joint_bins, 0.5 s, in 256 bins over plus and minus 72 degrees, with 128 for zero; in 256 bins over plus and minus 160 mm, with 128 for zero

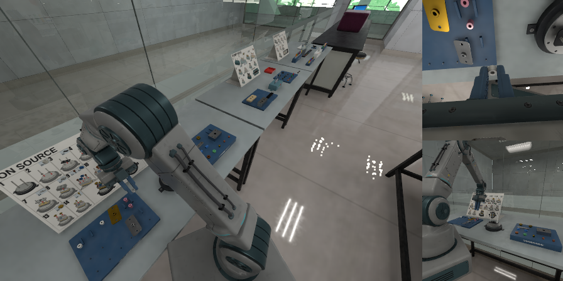R joints -44 30 -4 100 7 71 7, 379 299 140, -32 -18 -93, 50 -87 -1, 13. Torso joints 534. Base. Camera -1 120 698, 65 -26 -71, -37 -93 0

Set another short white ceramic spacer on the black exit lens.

145 122 122 131 121 132 108 20 128 128 128 128
